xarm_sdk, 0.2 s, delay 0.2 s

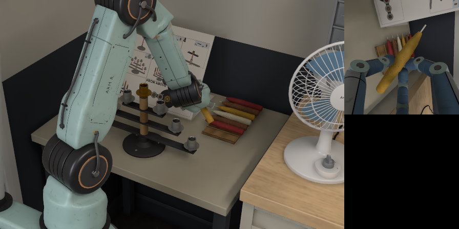R 499 -49 182, 80 18 -57, 54 -65 54, 15, tips 0 -21 147, 9 9 144, -9 9 144. Base. Camera -771 -627 1039, 74 39 -55, 48 -88 2
arm.set_servo_cartesian([498.6, -49.3, 181.7, 136.7, -37.9, 69.8])
arm.set_gripper_position(91)
arm.move_thumb(0.0, -21.4, 147.0)
arm.move_index(9.4, 8.7, 143.7)
arm.move_middle(-9.4, 8.5, 144.1)
base.move(0.0, 0.0, 0.0)

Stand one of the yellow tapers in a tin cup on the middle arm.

arm.set_servo_cartesian([476.3, -40.4, 207.4, 134.5, -54.7, 74.2])
arm.set_gripper_position(3)
arm.move_thumb(0.0, -9.0, 141.8)
arm.move_index(7.4, -0.3, 140.7)
arm.move_middle(-7.4, -0.5, 141.1)
base.move(0.2, 0.1, 0.0)
